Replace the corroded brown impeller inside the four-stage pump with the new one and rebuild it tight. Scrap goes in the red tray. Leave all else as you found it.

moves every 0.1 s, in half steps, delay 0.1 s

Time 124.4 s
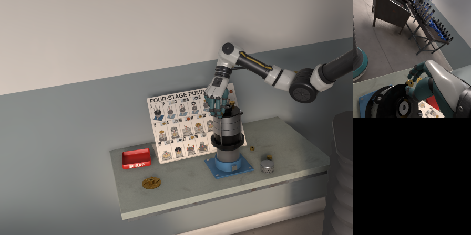C525 R535646573500600500430500428021t518529623i526566624m506565623r490543555l478542551e614620552

R503496494500614500500t501501500
R501496496500614500500t500499500m500499500
R499496496500614502500t499497501i499501500m500502501r500499502l500500503
R498496498500614502500t498497502i499502501m500503502r500498506l501498505
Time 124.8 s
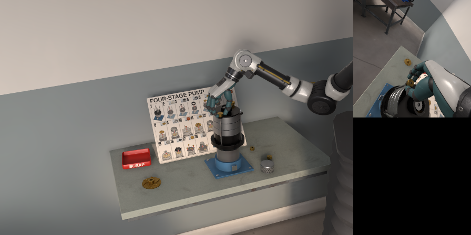C525 R535646573500600500400500496020t518529623i525565624m506564623r490543556l478542551e624630545

R498498498500614500500t498497502i499503501m501503502r500498504l501497506
R500498498500614498500i499502501m501502501r500498507l500499503
R501498496500614498500t499499500l500500502
R501498496500616498500m500501500r500499505l500500502
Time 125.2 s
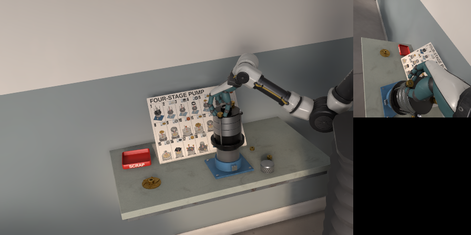C525 R535646573499600499426500567026t516526624i524567625m507567625r490540563l478540557e616636526

R501498496501614496500t499500500r500500502
R498496498501614496500r500500501
R499496496500614498500l501500501
R499498496500614498500
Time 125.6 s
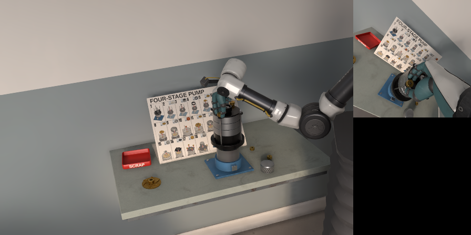C525 R535646573499600499493501600026t515526624i524567625m506568625r490540566l478540559e602631515

R501496496500608498500
R506496499501572496500l500499501
R506496499500532498500m499503501
Rm499504501
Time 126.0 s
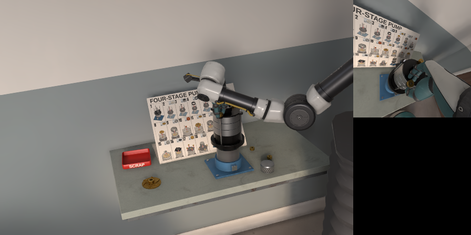C525 R534646573500600501542499591025t515526624i524567625m506564624r490540566l479539560e592624516

hold
Rm500506502
R502500498498500500500t500505500i500495500m500498501
Rm500497501
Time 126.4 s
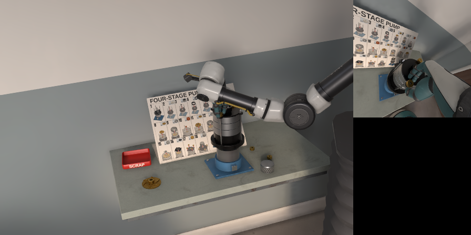C525 R535646573500600501543499590024t515527624i524567625m506564625r490540566l479539560e592623516

R502500498t500505500i500495500m500496501
Rt500505500i500495500m500497500
R501496496500496500500t500506498i500497499m500498499l500500499
R501496496500488500500t501516495i499494498m500494497r500501498l501501498
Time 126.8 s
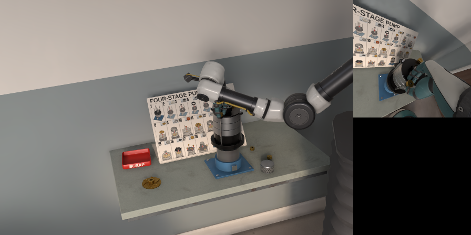C525 R535646573500600500542500591015t515530625i524561626m506561625r490540566l479539560e592624516

R501496496500462500500t503525490i498490496m500490495r500500497l501500497
R500496498500428500500t503525490i498489496m500489495l501501497
R502496498500400500500t502526490i498487495m499487494r500500497
R502496498502388500500r500500497l500500498
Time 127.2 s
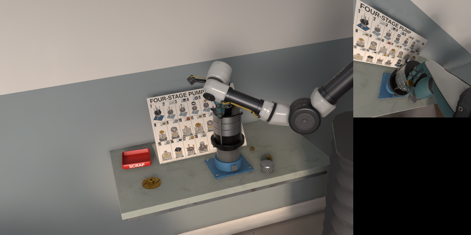C525 R535646573500600499502501600012t516533624i524560625m506560625r490540562l479540556e600630515

R502496500502388500500l500500498
R500496500500388500500m500489495r500500497l500500498
R500496500500386500500t501524491i497488496l500501498
R500496498500388502500t501523491i498489496m501491495r500501497l500501498
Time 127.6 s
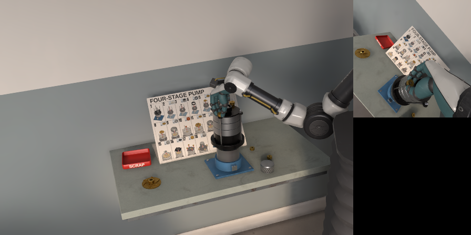C525 R535646573501600500432500574011t516533624i524560625m505559624r491540559l479540554e613636523

R500496498500388502500t501522492i498490497m500491496l500501498
R500496498500386500500t500520493i498490497m500492497l500501498
R500496498500386500500t500519493i498491497r499501499
R500496498498386500500t500518494r499501499l500501499
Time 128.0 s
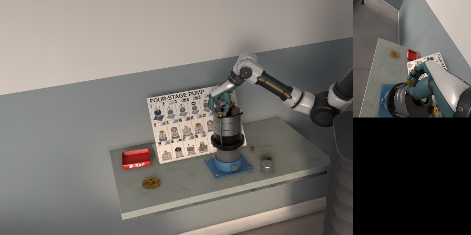C525 R535646573500600501400500507012t516533624i524560625m506560625r490541557l478541552e623632542

R500496498498388500500t500516495i499491497m500492497
R500496498498386500500t499516495i498492497r500501499
R500496498498386500500m500493496
R500496498498388500500t499515495m500493497r500501499
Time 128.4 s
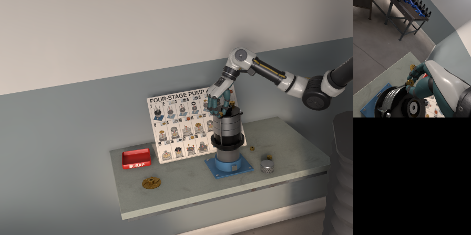C525 R535646573500600501423501436012t516532624i524560625m506559625r490542556l478542551e616621552

R501496496498410500500
R501496496498450500500t500517494i499491497m500492497
R503496496500484500500t500520493i499491497m500492496
R503496496i499490497
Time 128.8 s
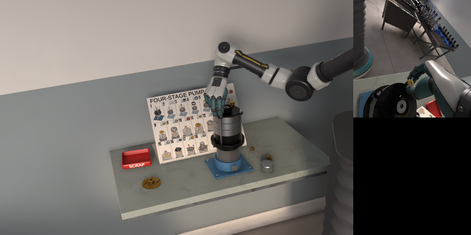C525 R535646573500600500455500411012t516532624i524560625m506559625r490543556l478542551e606614552

Rm500491496
Rt500515495i498493498m500493497
Rt500505499i499498499m500498499
Rt500499500i500501500m500501500
R501496496500504500500t500497500i500503500m500503500
